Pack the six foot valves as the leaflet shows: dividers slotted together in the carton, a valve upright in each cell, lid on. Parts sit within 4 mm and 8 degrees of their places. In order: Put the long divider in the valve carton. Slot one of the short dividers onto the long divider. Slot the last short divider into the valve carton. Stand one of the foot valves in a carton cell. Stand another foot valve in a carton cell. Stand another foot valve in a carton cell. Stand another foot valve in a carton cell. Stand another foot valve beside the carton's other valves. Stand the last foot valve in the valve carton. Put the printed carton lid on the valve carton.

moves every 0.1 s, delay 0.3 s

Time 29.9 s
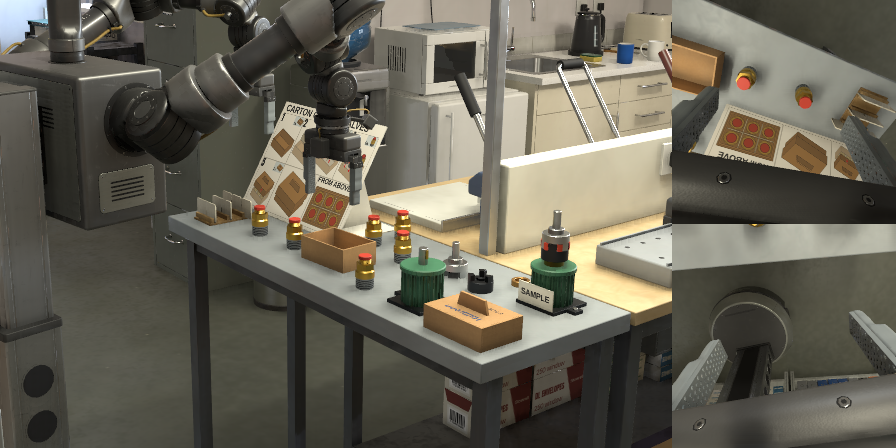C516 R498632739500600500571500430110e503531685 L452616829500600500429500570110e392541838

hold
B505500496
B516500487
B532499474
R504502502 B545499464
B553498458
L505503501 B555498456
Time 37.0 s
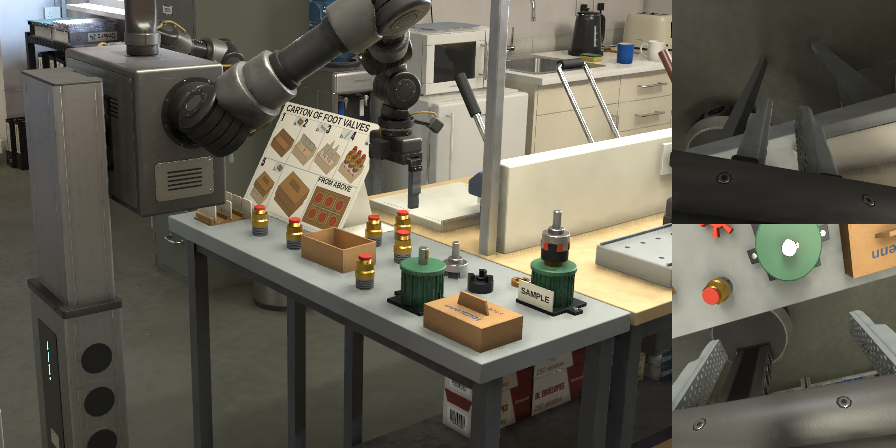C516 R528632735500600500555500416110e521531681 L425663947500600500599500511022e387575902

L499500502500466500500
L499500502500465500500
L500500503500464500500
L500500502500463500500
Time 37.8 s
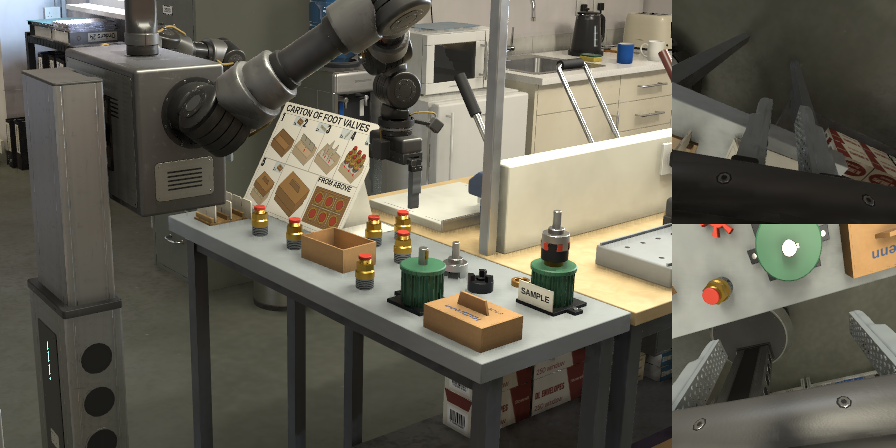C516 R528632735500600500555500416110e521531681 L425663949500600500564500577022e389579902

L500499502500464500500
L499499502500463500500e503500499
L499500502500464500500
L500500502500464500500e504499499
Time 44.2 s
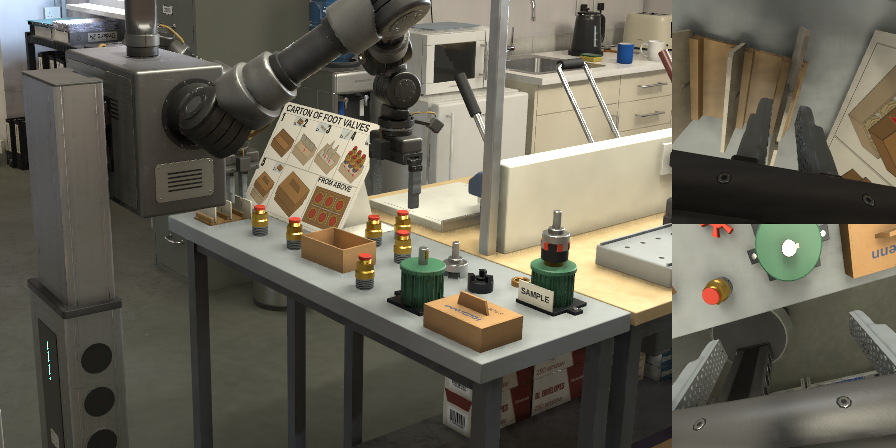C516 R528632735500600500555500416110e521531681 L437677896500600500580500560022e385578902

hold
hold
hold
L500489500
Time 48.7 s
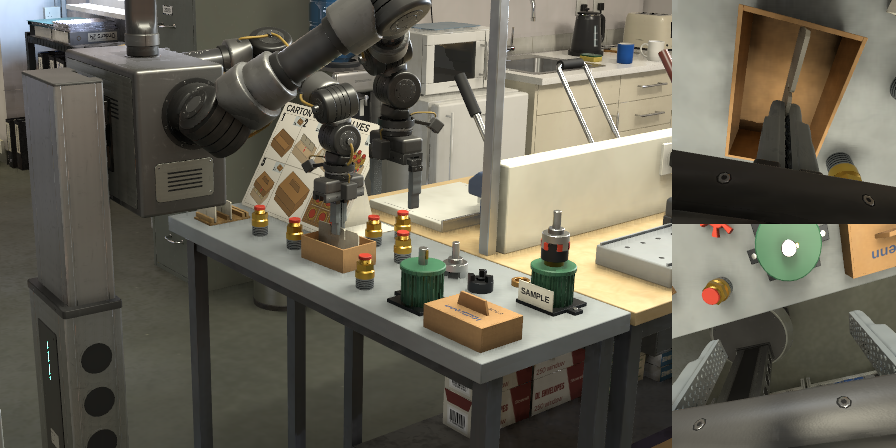C516 R528632735500600500555500416110e521531681 L501671806500600500577500564002e462576845

L500509500
L499505500
hold
hold
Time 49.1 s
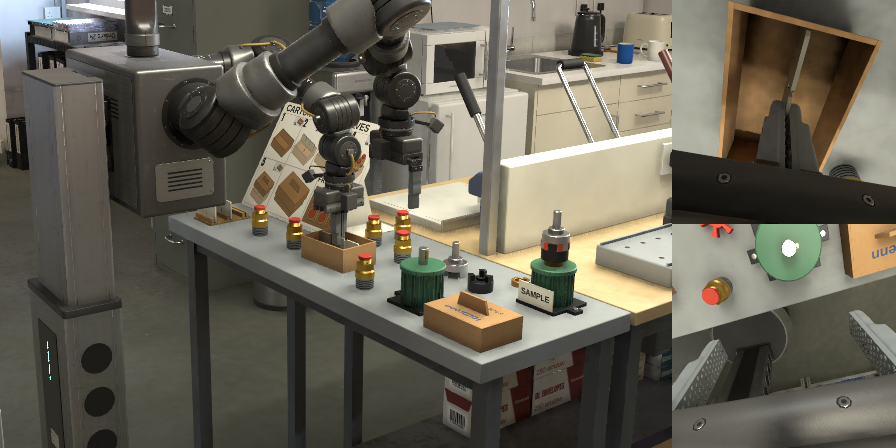C516 R528632735500600500555500416110e521531681 L502677806500600500577500564002e463580844

hold
L500500500500499500513
hold
hold
hold
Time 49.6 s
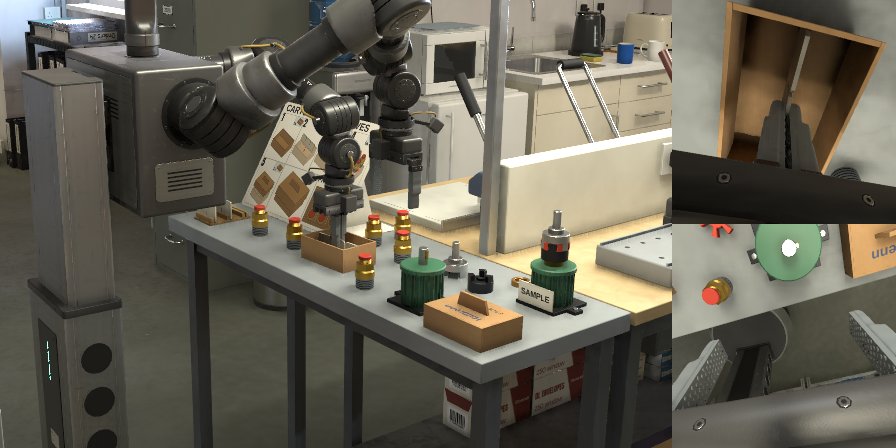C516 R528632735500600500555500416110e521531681 L501678806500600500577500564002e463581844

hold
hold
L499489500
L498478502
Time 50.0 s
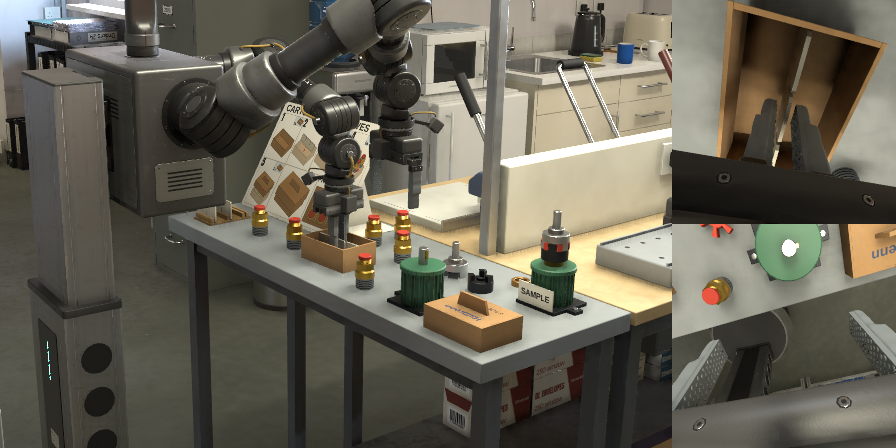C516 R528632735500600500555500416110e521531681 L502678806500600500576500565015e463581844

L490469512500501500500e490473516
L479468523500501500507
L470475533
L465486540
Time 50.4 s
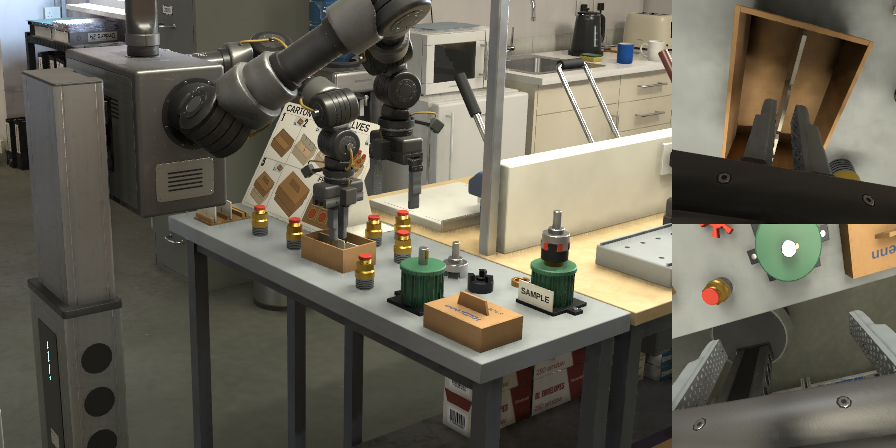C516 R528632735500600500555500416110e521531681 L501672806500600500576500565015e462578845

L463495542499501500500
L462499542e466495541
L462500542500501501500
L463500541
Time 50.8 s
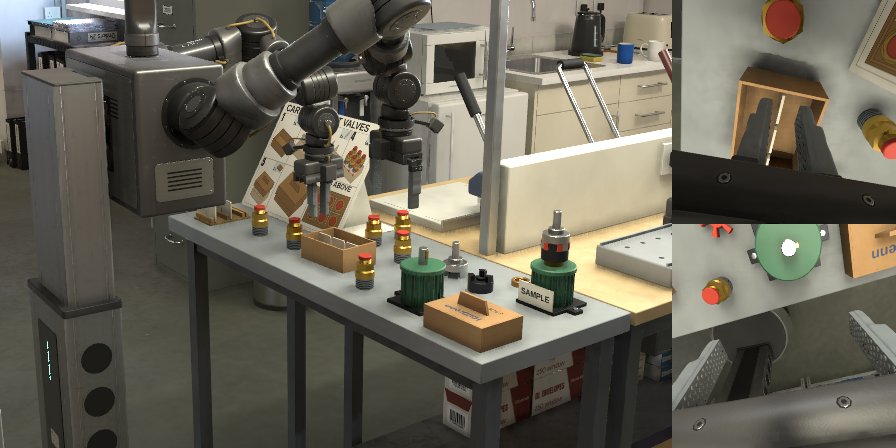C516 R528632735500600500555500416110e521531681 L489663821500600500577499564022e453569860

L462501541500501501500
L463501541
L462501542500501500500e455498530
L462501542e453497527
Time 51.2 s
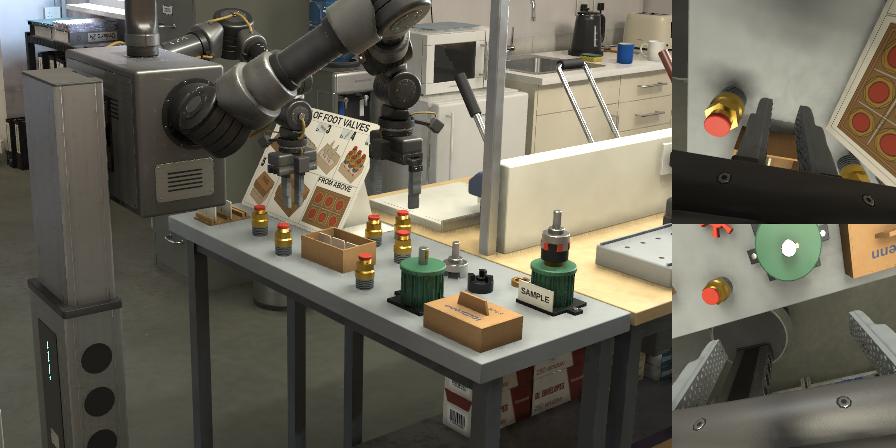C516 R528632735500600500555500416110e521531681 L473663838500600500578500563022e438568877

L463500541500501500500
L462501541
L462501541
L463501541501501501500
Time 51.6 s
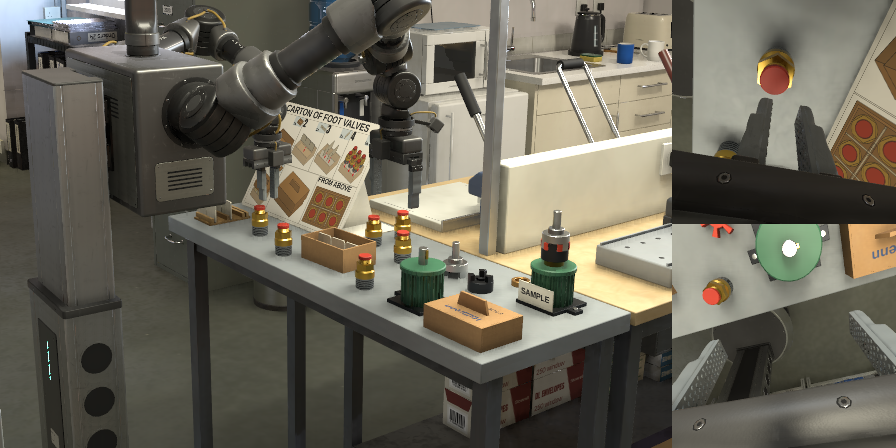C516 R528632735500600500555500416110e521531681 L458664856501600500578500562022e419567890

L463501541e449503512
L463501541500501500500e448503508
L464503541500501500500e449506506
L466506538e456507503
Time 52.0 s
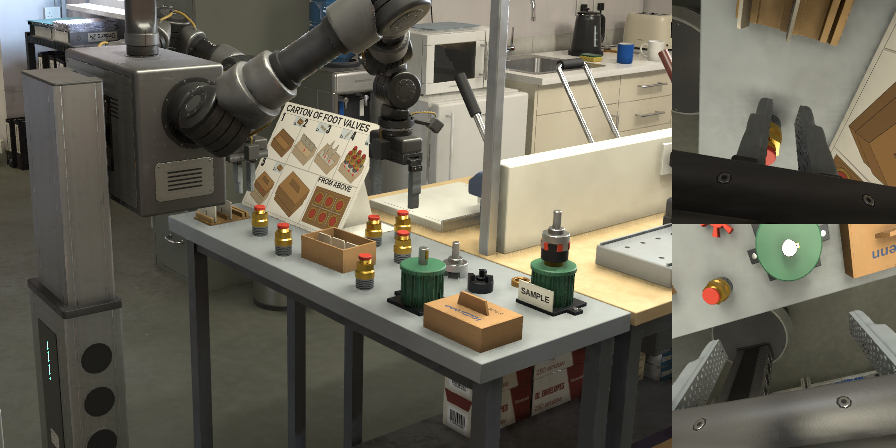C516 R528632735500600500555500416110e521531681 L442664873500600500579500561022e397569899

L474511529e468510502
L484514517e483510501
L494510507
hold
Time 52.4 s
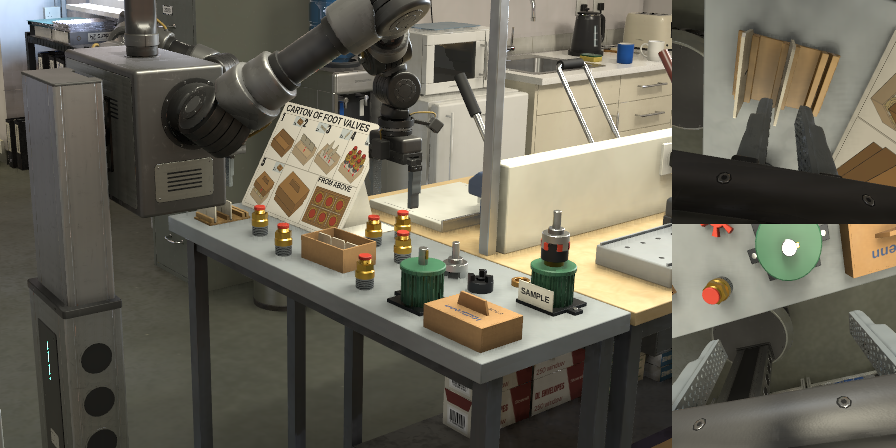C516 R527632735500600500555500416110e521531681 L428666890500600500580500560022e376571902

hold
hold
hold
L499508500
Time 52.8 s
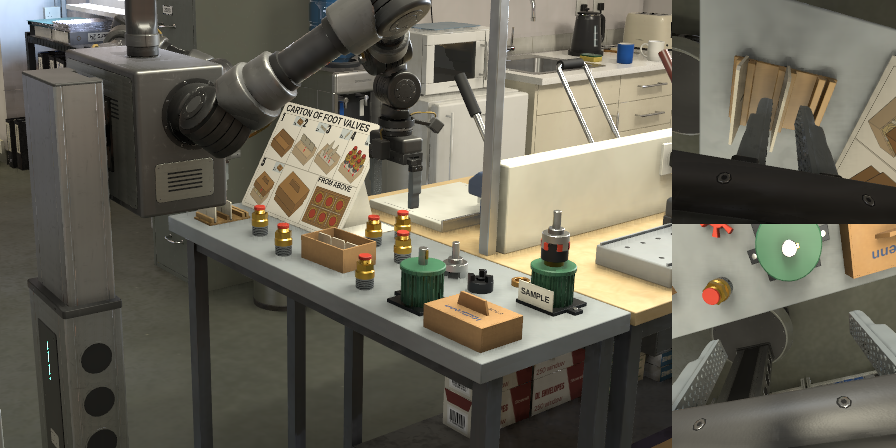C516 R528632735500600500555500416110e521531681 L426669893500600500580500560022e372574902

L500516500
L500520500
L501517500
L500511500
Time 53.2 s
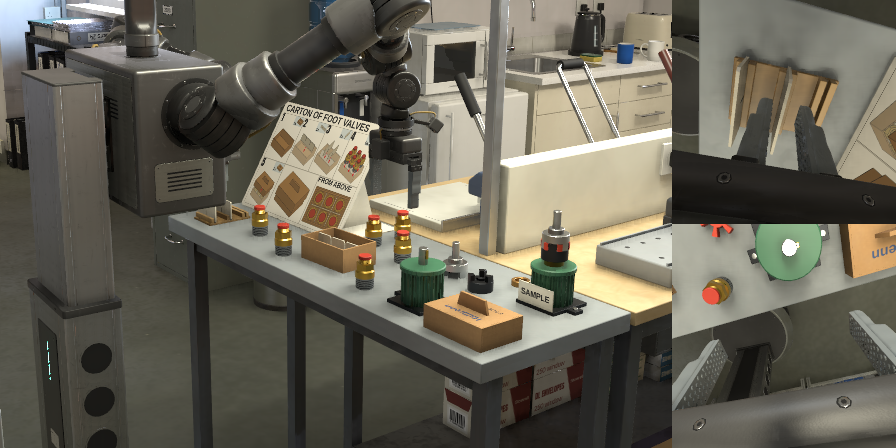C516 R528632735500600500555500416110e521531681 L425671892500600500580500560022e372575903

hold
hold
hold
hold
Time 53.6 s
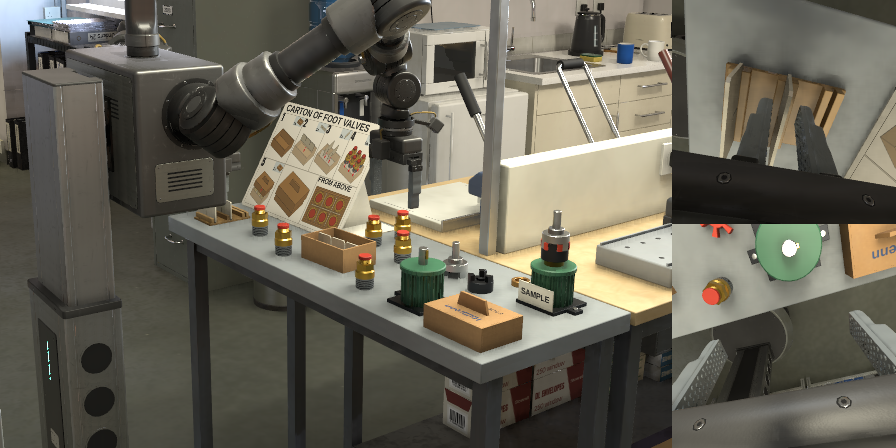C516 R528632735500600500555500416110e521531681 L426677893500600500580500560022e374578903

L500500500500500500478
hold
hold
hold
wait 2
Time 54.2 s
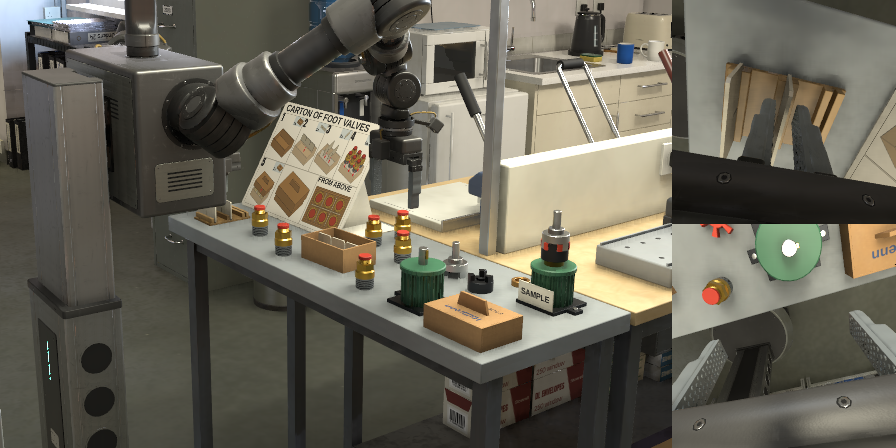C516 R528632735500600500555500416110e521531681 L426677893500600500580500560009e374578903

L500489500
L500476499500501500500
L505461494500503500500
L512454487500506500500
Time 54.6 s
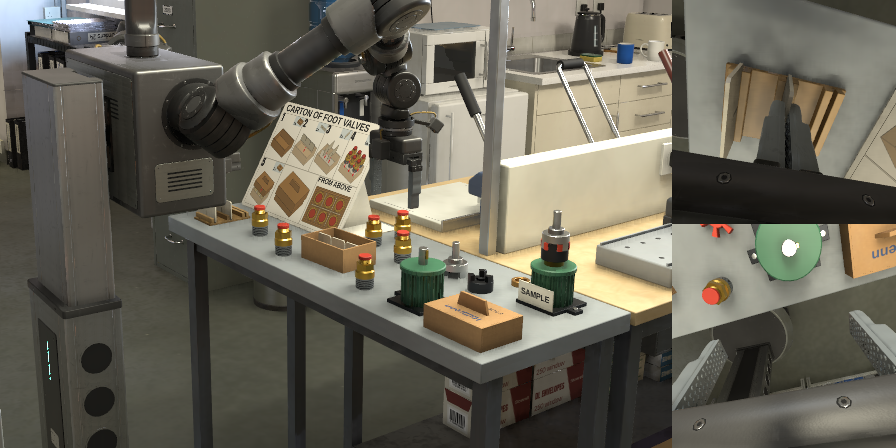C516 R528632735500600500555500416110e521531681 L425677893500600500580500560002e374578903

L522458477500511500500
L531469468500516501500
L537483462500519501500
L540492460500520500500
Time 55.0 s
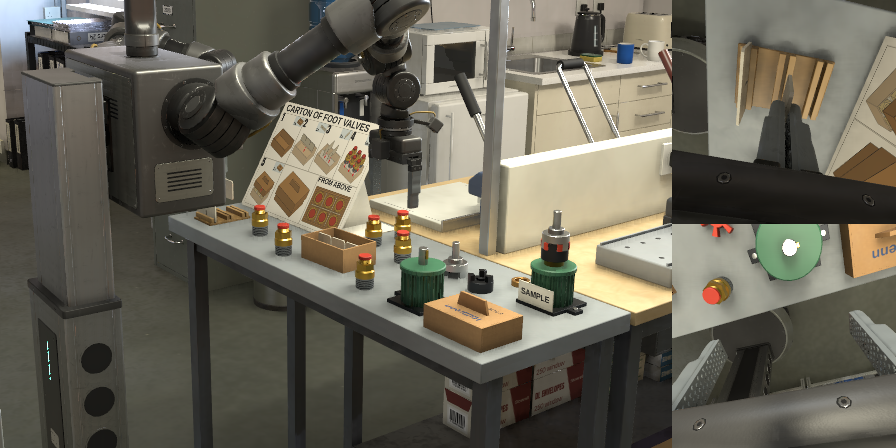C516 R527632735500600500555500416110e521531681 L429661889500600500583499555002e373572902

L539498460499519500500e553490489
L539499460499520500500e553491486
L538500460499520499500e552493482
L538500460500520499500
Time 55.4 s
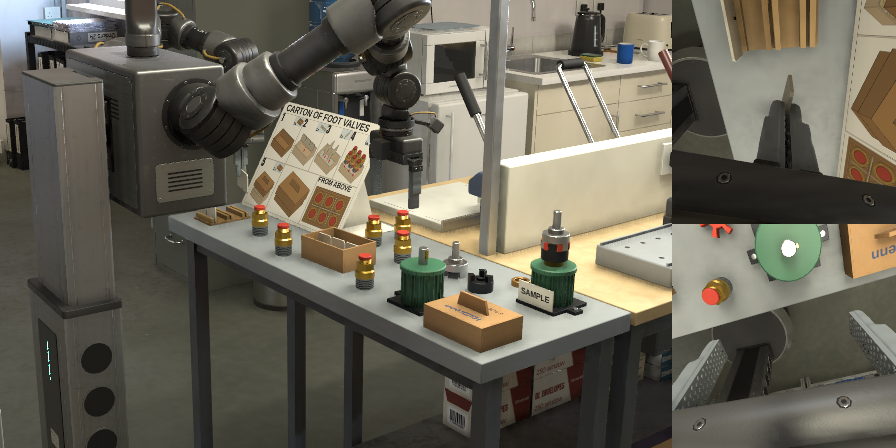C516 R528632735500600500555500416110e521531681 L444655873500600501595500531002e390565900

L539500460500520500500
L539500459500520500500
L539500459499519500500
L538500460500520499500
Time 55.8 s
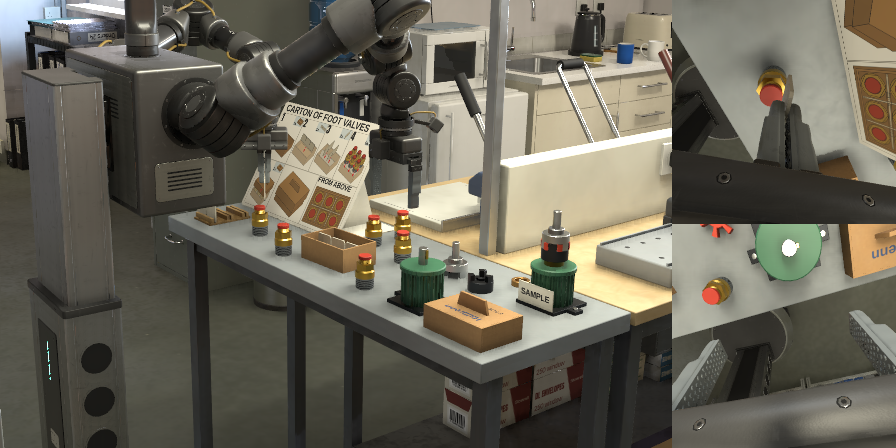C516 R528632735500600500555500416110e521531681 L459655857500600500600500502002e413562892

L539499460500520499500e542497465
L539499460500520499500e540496462
L539500460500520500500e538498460
L538500460500519500500e534500460
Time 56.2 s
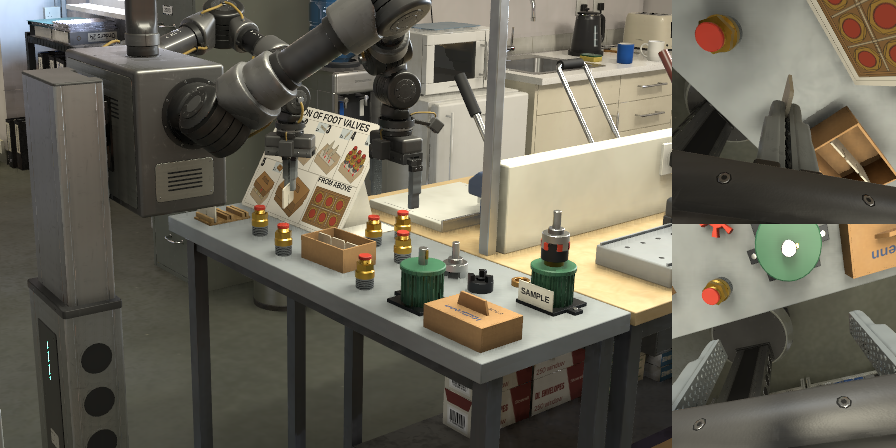C516 R528632735500600500555500416110e521531681 L475655840500600500596500474002e433562880

L538501460500519499500e532501457
L538502460500520499500e530503455
L538505461500520500500e528505453
L536510463500518500500e525508453
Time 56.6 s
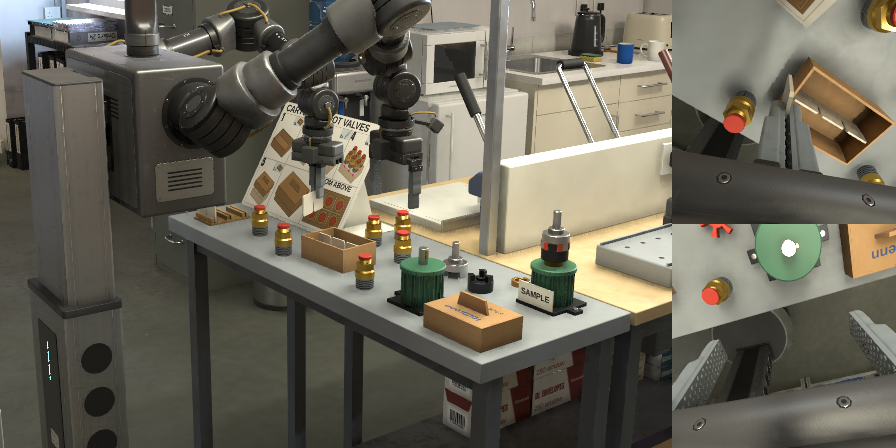C516 R528632735500600500555500416110e521531681 L491655823499600500585501448002e449561863

L526516473500513499500
L515519485500508499500
L506514495
L501508500
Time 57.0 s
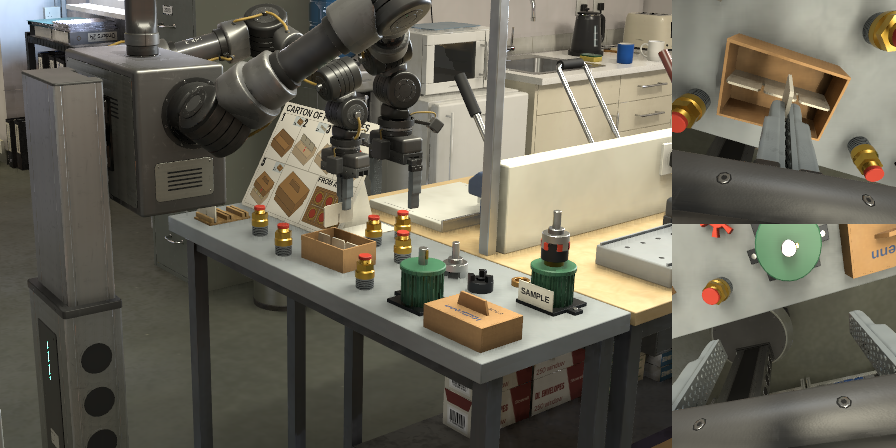C516 R528632735500600500555500416110e521531681 L506658806499600500568501427002e461563843

hold
hold
hold
hold
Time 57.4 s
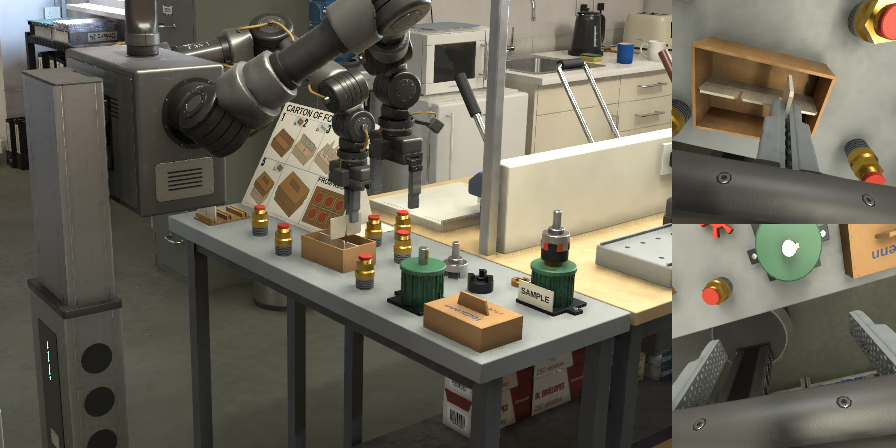C516 R528632735500600500555500416110e521531681 L509663804500600500565500424002e464567837

hold
L499503501
L499506500499500500500
L500509500
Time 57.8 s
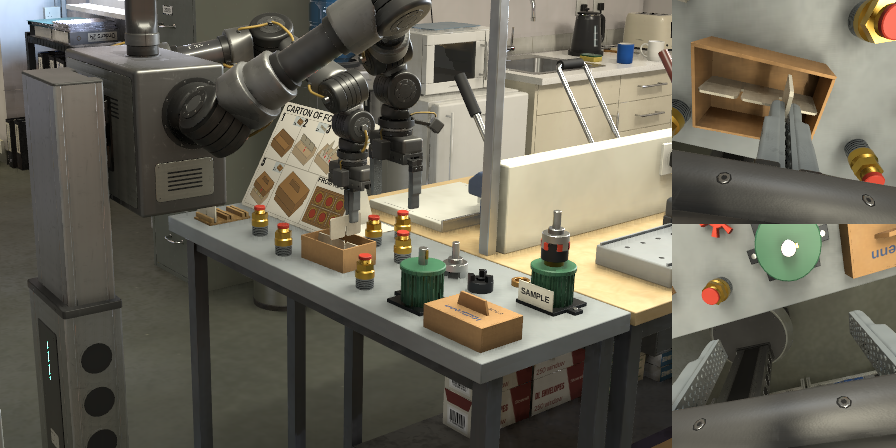C516 R528632735500600500555500416110e521531681 L509663804500600500565500424002e464568837

L500511500
L500513500
L500514500
L500514500
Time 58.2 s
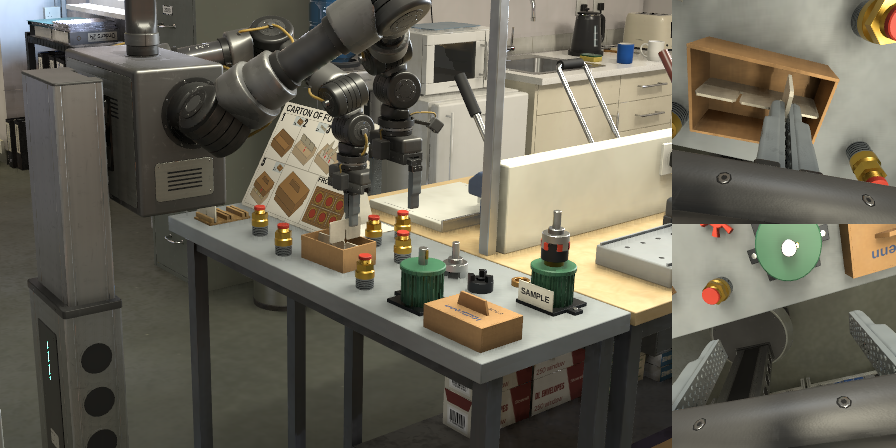C516 R528632735500600500555500416110e521531681 L509666804500600499565500424002e464569838

L500514500
L500514500
L500515500
L500513501
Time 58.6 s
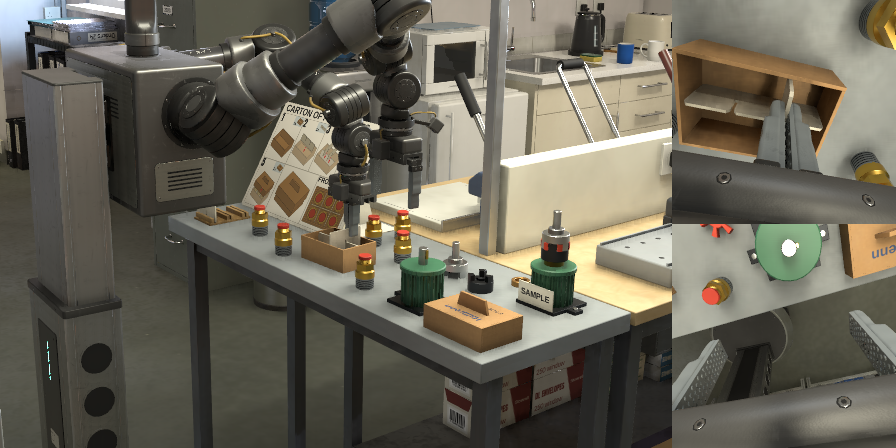C516 R528632735500600500555500416110e521531681 L509671804500600499565500424002e465573837

L500509501
L499505500
hold
hold
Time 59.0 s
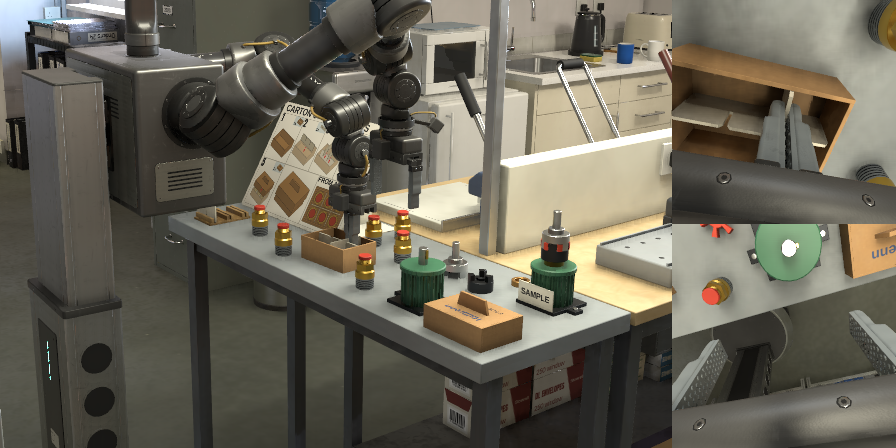C516 R528632735500600500555500416110e521531681 L509677804500600499565500424002e465578837

L500500500500500500500
hold
L500500500500500500513
hold
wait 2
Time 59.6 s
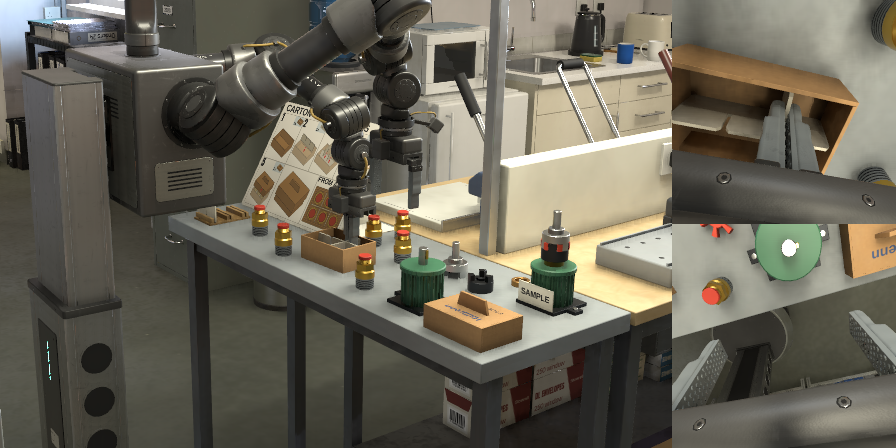C516 R528632735500600500555500416110e521531681 L509678804500600500565500424002e465579837

hold
hold
hold
hold
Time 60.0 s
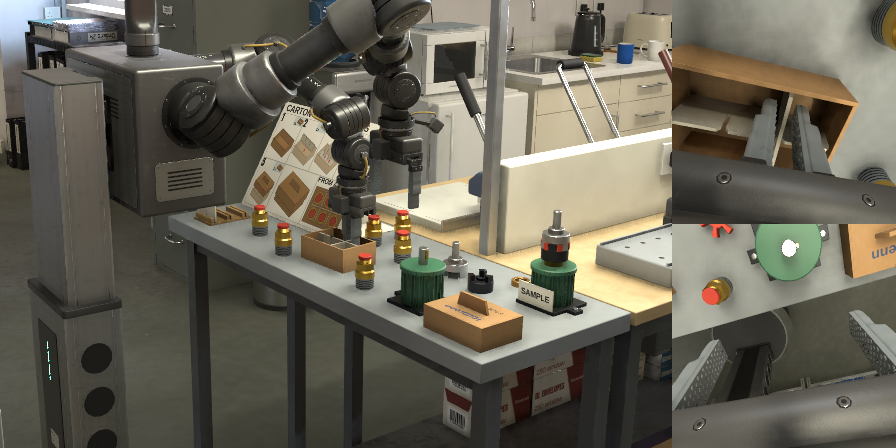C516 R528632735500600500555500416110e521531681 L509678804500600500565500424015e465579837

L500489501
L497478502500499500500
L488469510500495500500
L477468519500490500507e484472529
L467475529500485500500e478478540
L461486534500482501500
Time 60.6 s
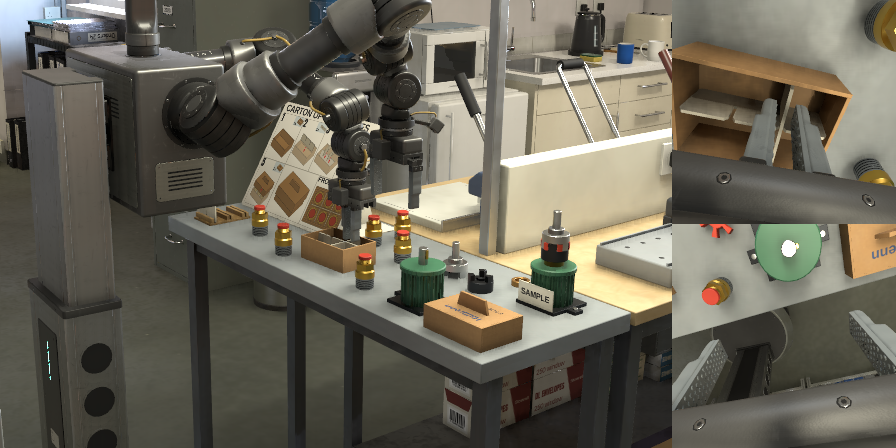C516 R528632735500600500555500416110e521531681 L508672805500600500566500424015e465576838

L459495536500481501500
L459499536500481501500
L458500536500481501500
L458500535500481500500e466499540
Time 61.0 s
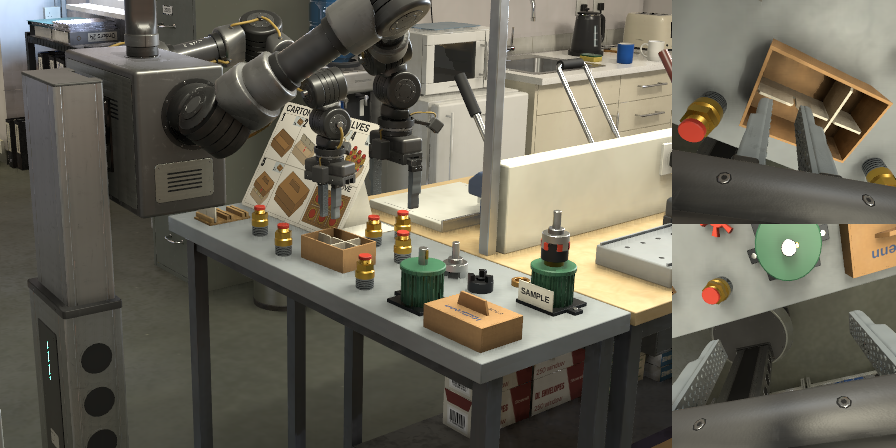C516 R528632735500600500555500416110e521531681 L495663817500600500580500441022e457567853

L458501535500481500500e464498537
L459501535500481501500
L459501535500481501500
L459500535500481501500
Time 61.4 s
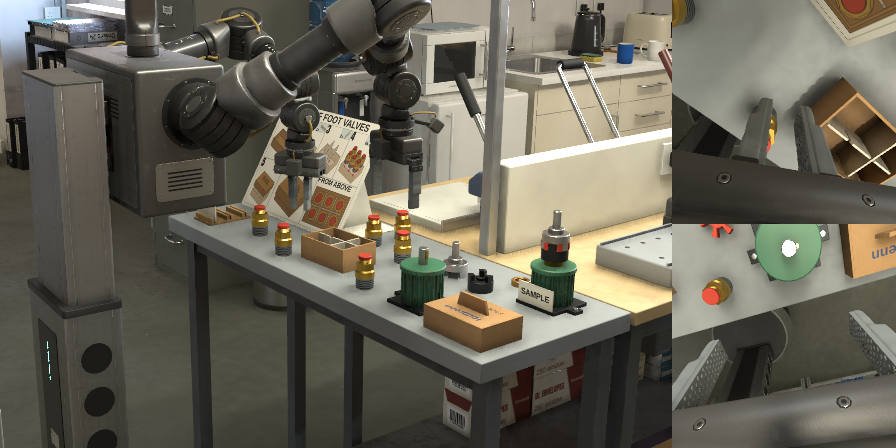C516 R528632735500600500555500416110e521531681 L478663832501600500594499465022e443567872

L459500535500482500500
L459500535500481500500e451500527
L459501535500481500500e450500523
L459501535500481501500
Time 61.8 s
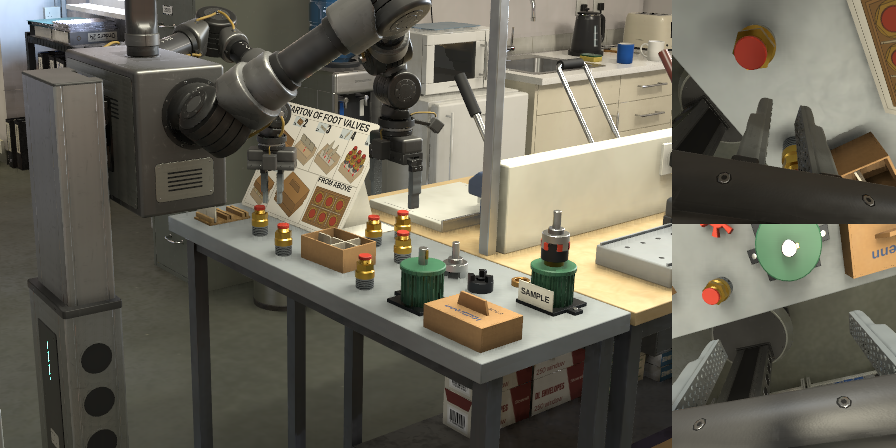C516 R528632735500600500555500416110e521531681 L461663847500600500600500492022e427568886

L459501535500481501500
L459500535500481501500
L458501536500481500500
L459502535500482500500e443506506
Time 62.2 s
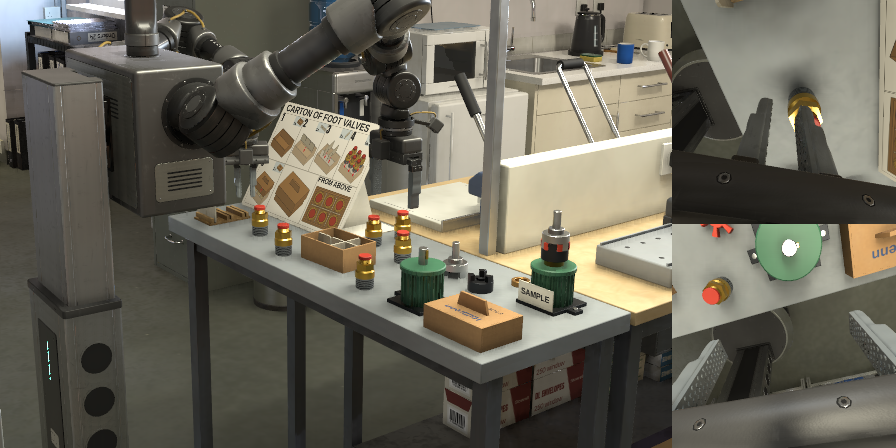C516 R528632735500600500555500416110e521531681 L444664862500600500598500519022e405568897

L459504535501482500500
L462506533501482501500
L472511524500487501500
L483513515500492500500
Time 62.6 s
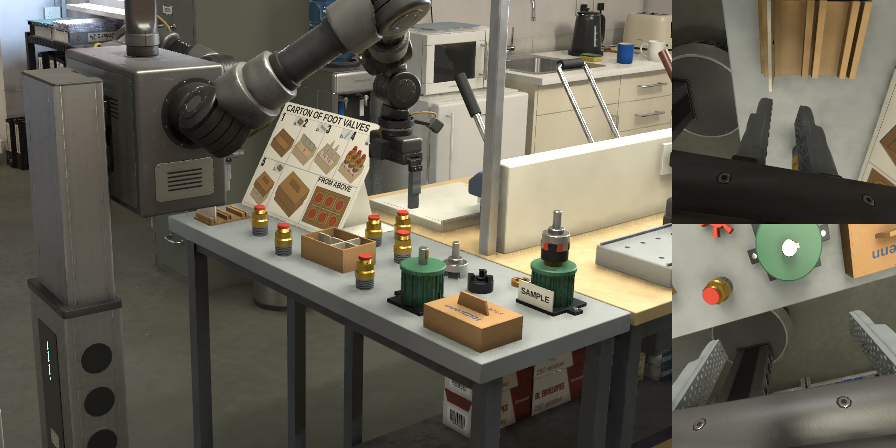C516 R528632735500600500555500416110e521531681 L427664877500600499589500545022e380571902

L492510507
hold
hold
hold
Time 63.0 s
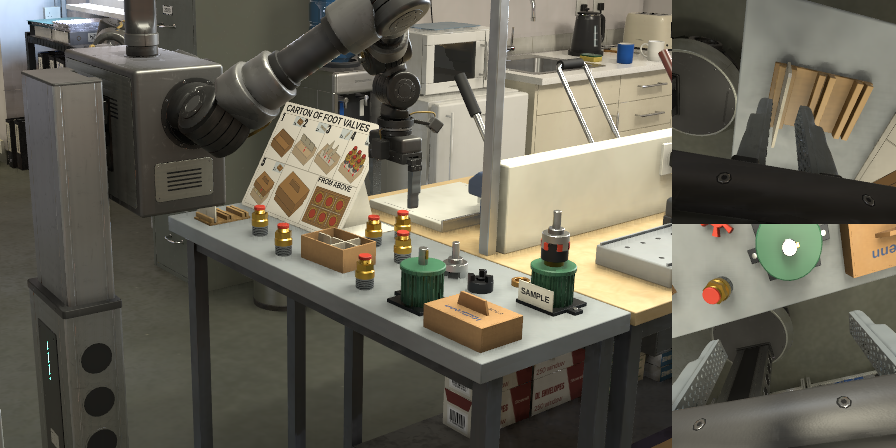C516 R527632735500600500555500416110e521531681 L416669886500600500580500559022e364576902

hold
L500508499
L501516499
L501520500
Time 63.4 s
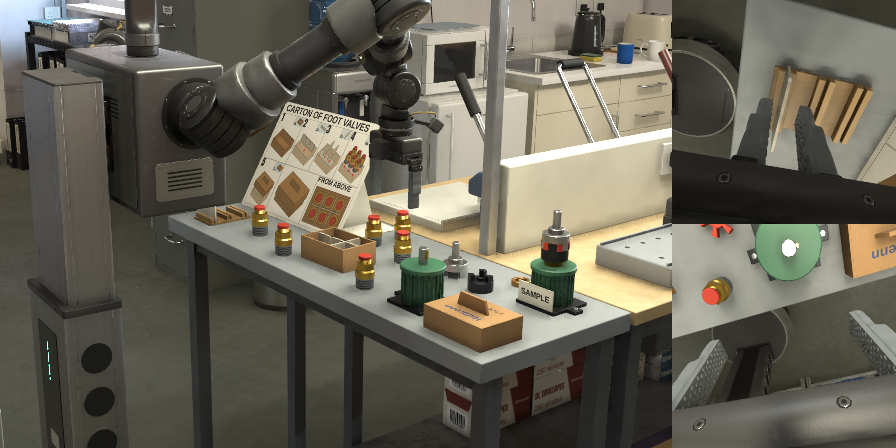C516 R528632735500600500555500416110e521531681 L416669886500600500580500559022e363577902

L500517500
L500511500
L500504499500499500500
L500500499
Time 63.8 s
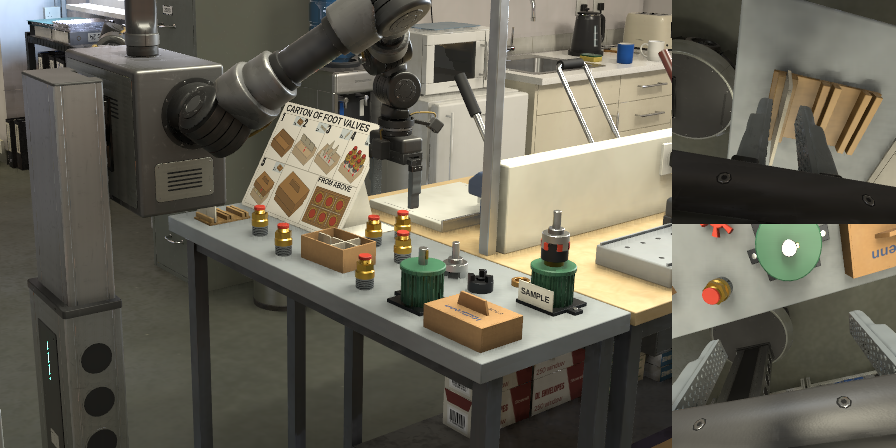C516 R528632735500600500555500416110e521531681 L417675886500600500581500559022e365579902

hold
hold
L500500500500500500478
hold
hold
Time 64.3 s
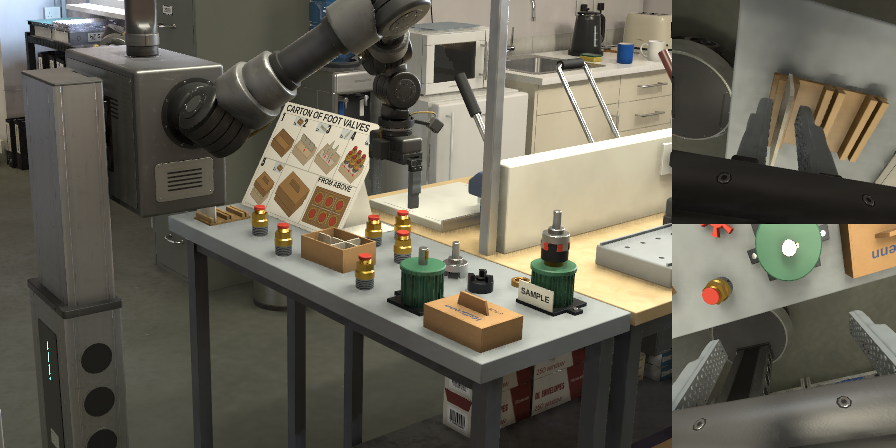C516 R528632735500600500555500416110e521531681 L417677886500600500580500560022e365581903

hold
hold
hold
hold
hold
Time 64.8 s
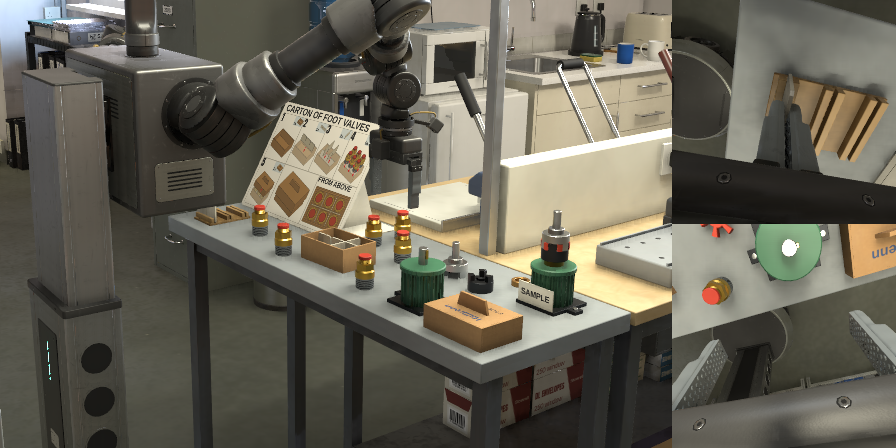C516 R528632735500600500555500416110e521531681 L417677886500600500580500560002e365581903

L500489500
L501476499500501500500e495486499
L505462495500503500500e499480498
L512454489500506500500e510475497
L523459481500512501500
L533469473500516501500
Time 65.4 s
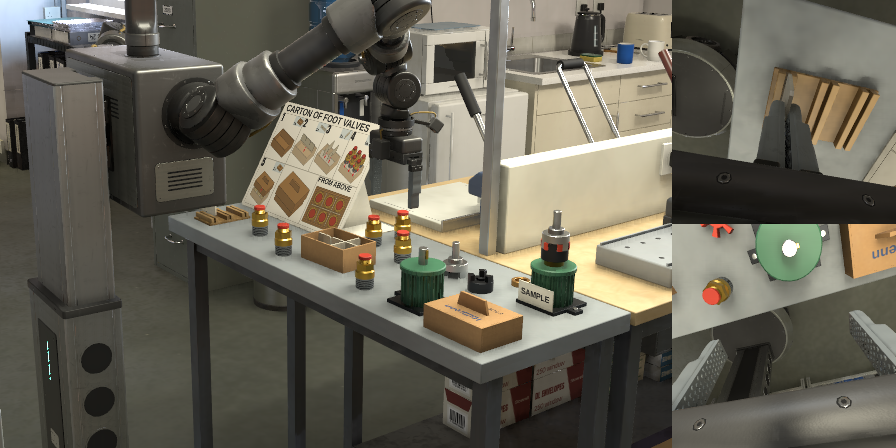C516 R528632735500600500555500416110e521531681 L417671885500600500581500559002e364578902

L538483469500519501500
L540492467500520500500
L539497467499520500500e555488491
L539499467499520500500e555489488
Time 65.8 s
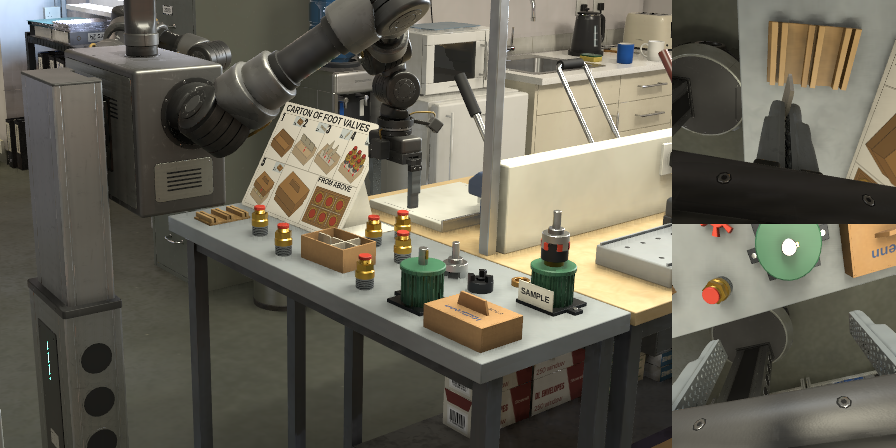C516 R527632735500600500555500416110e521531681 L427656877500600501590500544002e373568902

L539499468500519499500
L539500467500519499500
L539500467500520500500
L538500468499520500500
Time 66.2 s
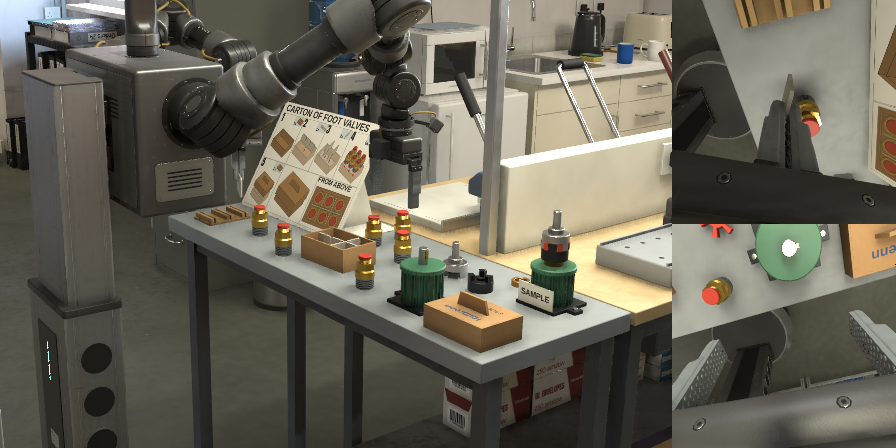C516 R528632735500600500555500416110e521531681 L443655863499600500599501516002e397562898

L538500468499520499500e544496475
L539500467500519499500
L538500467500519500500
L539500467500519500500
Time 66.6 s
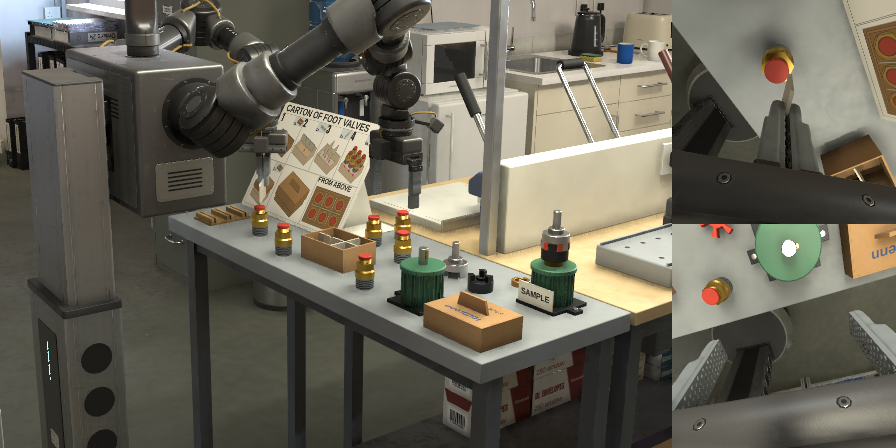C516 R528632735500600500555500416110e521531681 L459655849499600500599501487002e418562890

L540500468500520499500
L539500468500520499500
L538500468500520499500
L538501467500519500500e531498461
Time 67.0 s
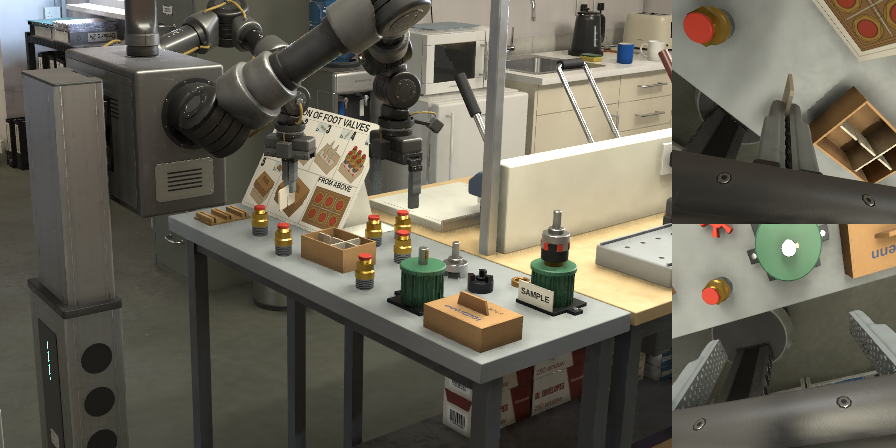C516 R528632735500600500555500416110e521531681 L476655835499600500592501460002e435561877

L538505467500519500500
L536510470500518499500
L526516478500513499500
L515519488500508499500
